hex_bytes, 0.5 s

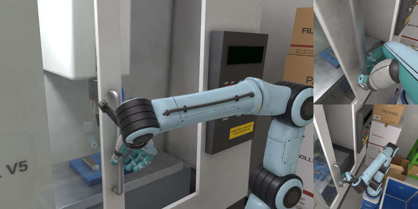R -94 351 692, -48 83 28, 51 1 86, 14, tips 24 47 148, 29 74 151, 4 83 149, -15 69 145, -33 72 130. Camera 1473, 1 25 97, 100 -4 0

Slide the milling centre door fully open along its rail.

4257CC55FA4380D4947DF7D168D81B7D08F77FC8098DA8018009038008058FF801
